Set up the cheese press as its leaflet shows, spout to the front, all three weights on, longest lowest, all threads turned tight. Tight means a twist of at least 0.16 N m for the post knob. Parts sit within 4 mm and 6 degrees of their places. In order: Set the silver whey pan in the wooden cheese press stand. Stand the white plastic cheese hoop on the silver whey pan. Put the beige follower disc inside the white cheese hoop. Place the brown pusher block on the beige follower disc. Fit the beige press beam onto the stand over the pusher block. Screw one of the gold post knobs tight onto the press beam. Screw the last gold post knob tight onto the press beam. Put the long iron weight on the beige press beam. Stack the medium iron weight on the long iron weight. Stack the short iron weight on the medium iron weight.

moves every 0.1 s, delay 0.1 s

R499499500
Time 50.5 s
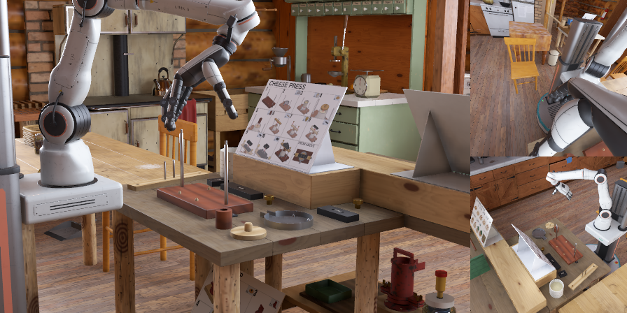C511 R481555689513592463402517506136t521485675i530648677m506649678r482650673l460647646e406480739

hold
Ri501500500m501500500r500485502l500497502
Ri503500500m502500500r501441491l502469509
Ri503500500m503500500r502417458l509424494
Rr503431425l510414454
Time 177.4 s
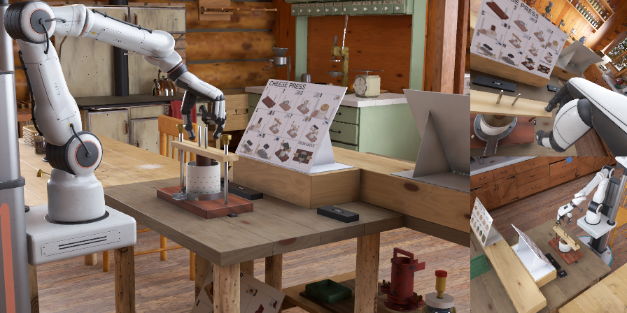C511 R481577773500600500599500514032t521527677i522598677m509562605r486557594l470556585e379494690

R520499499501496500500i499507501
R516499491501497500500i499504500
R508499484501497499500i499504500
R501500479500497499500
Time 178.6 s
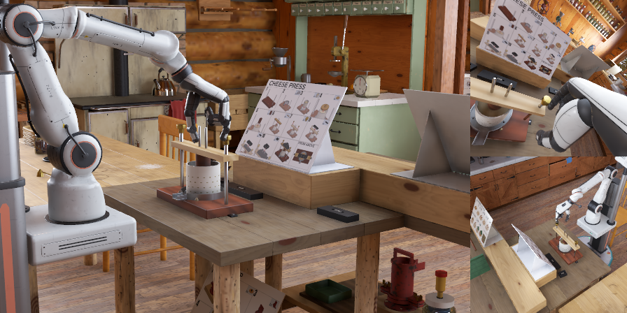C511 R480577766501600501596499529033t521526677i522599677m509562605r486557594l470556585e371497686

R510501521499495501500i500501501
R519500513500496501500t501509499i500496500m500500497r500500497l500500498
R523500504501496500500t500503500i499501501m500500501r500500501l501500500
R520499495501496500500t500506499i499496499m500501500r499500500l500500499
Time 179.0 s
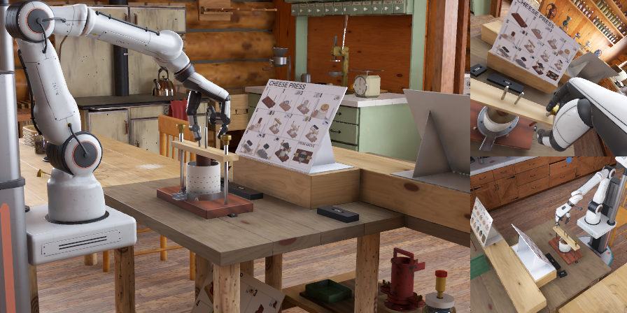C511 R487578773500600500594500535025t522533676i523597678m509562604r486557592l470556583e378494693

R513499487501497500500t500512498i500490498m500500497r500501497l500501497
R511500485501497499500t501516497i501486497r500500496l501500496
R515499490500498499500t502520495i501481495m500500495r500500496l501501496
R516499493499499499500t501514496i499483495m500500495r500500496l501501497
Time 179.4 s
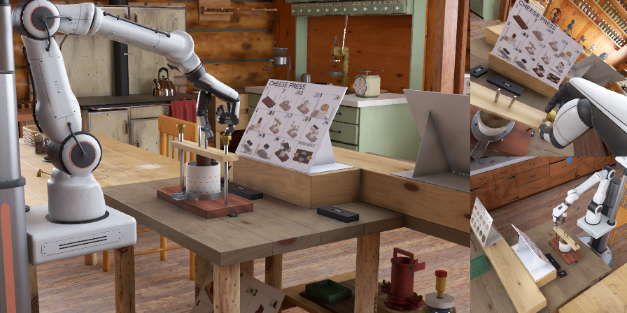C511 R491578773499600502591500542004t523549673i526587676m509562600r486557589l470556580e379493696

R512499492t498488503i496509502m500500505r500500503l500499502
Rt497482505i495517504m500500503r500500503l500499502
Rt496482505i495518504m500501505l500499502
Rt499493502i498507501m500500503r500500503l500500503
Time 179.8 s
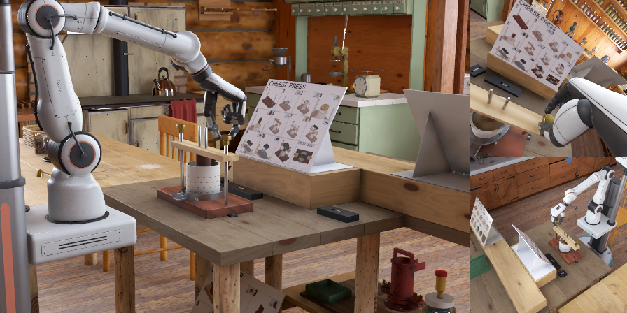C511 R495578770500600501591500541023t521536677i521598679m509562603r486557591l470556581e381493697

R500499499t501500500i500499500
R501499497t501503499i501496499
R502499496t500508499i500494499
Ri500493500
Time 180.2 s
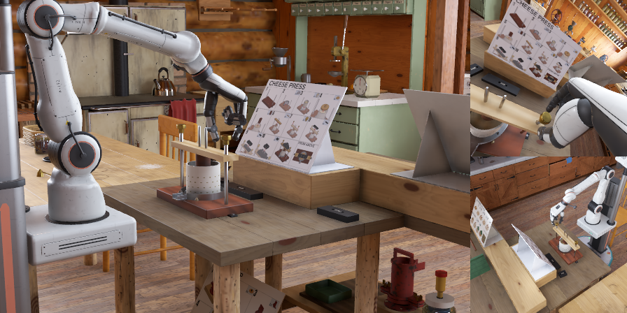C511 R495578769500600501591500541021t521537677i521597678m509562606r486557594l470556584e380493697

R500499499i500495500
Rt500504500i500494500
hold
Rt500504500i500498499
